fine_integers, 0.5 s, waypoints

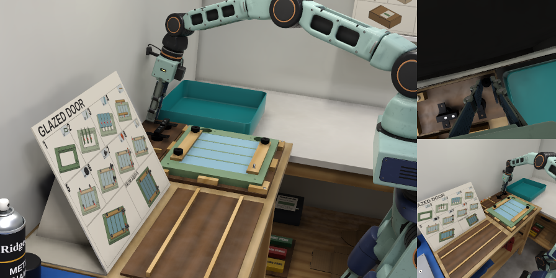R 731 -260 873, 22 0 -97, 0 -100 0, 24. Base. Camera 198 1592 1534, 18 -92 -35, -97 -22 9
73077,-25953,87318,-31196,-70,-3516,2366,0,0,0

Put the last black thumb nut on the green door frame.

70395,-23867,92236,-31056,-1609,-3539,1623,3,1,0
